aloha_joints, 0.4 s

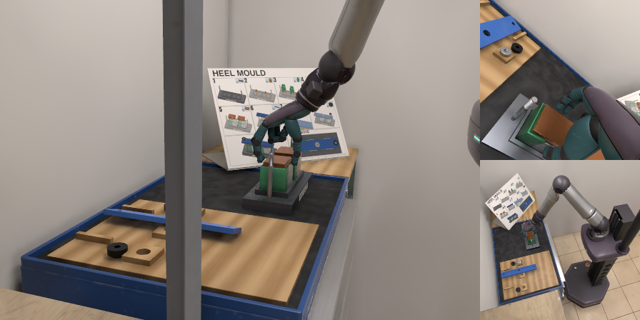R joints 34 48 -2 106 -77 -23 44, 512 -233 102, 1 -2 -100, 100 3 1, 62, tips 15 8 125, 24 85 125, 6 86 126, -10 41 62, -22 40 56. Torso joints 931. Base. Camera 253 762 357, 32 -91 -25, -94 -34 3
[0.600, 0.832, -0.043, 1.845, -1.335, -0.406, 0.770, 0.65, 0.015, 0.008, 0.125, 0.024, 0.085, 0.125, 0.006, 0.086, 0.126, -0.010, 0.041, 0.062, -0.022, 0.040, 0.056, 0.931, 0.000, 0.000, 0.000]

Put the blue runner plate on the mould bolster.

[0.603, 0.778, -0.040, 1.856, -1.436, -0.396, 0.876, 0.63, 0.015, 0.009, 0.125, 0.024, 0.085, 0.125, 0.006, 0.085, 0.125, -0.010, 0.041, 0.065, -0.021, 0.039, 0.059, 0.931, 0.000, 0.000, 0.000]
